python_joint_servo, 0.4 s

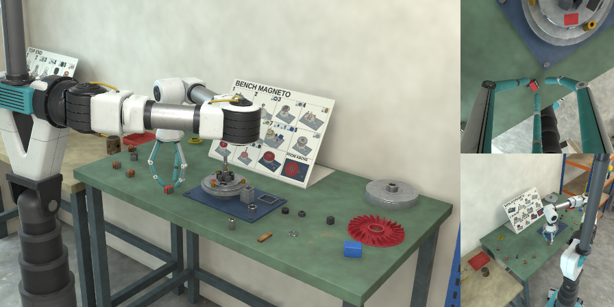R joints 89 72 -89 133 -94 89 45, 333 -235 42, 0 0 -100, -96 -28 0, 39, tips 0 -26 199, 22 13 199, -23 13 200. Torso joints 319. Base. Camera -922 -1222 791, 79 49 -38, 53 -85 1
arm.servo_j([1.547, 1.250, -1.546, 2.321, -1.636, 1.554, 0.787])
arm.gripper.move(0.039)
arm.move_thumb(0.000, -0.026, 0.199)
arm.move_index(0.022, 0.013, 0.199)
arm.move_middle(-0.023, 0.013, 0.200)
torso.move(0.319)
base.move(0.000, 0.000, 0.000)

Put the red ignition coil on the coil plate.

arm.servo_j([1.511, 1.250, -1.563, 2.322, -1.678, 1.525, 0.815])
arm.gripper.move(0.023)
arm.move_thumb(0.000, -0.018, 0.199)
arm.move_index(0.015, 0.009, 0.199)
arm.move_middle(-0.013, 0.008, 0.200)
